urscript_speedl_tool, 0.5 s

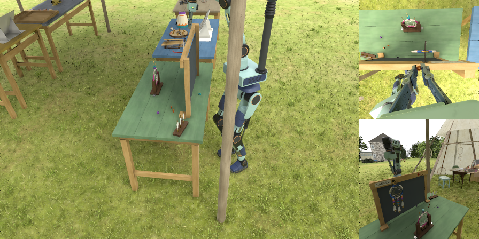R 44 798 2223, -12 99 0, -10 -1 100, 14. Base. Camera 1360, -3 62 78, 100 5 0

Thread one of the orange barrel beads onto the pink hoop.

speedl(in_tool([0.200, -0.019, 0.119, 0.00, 0.02, -0.22]), a=5)
rq_move(239)
set_base([0.000, 0.000, 0.000])
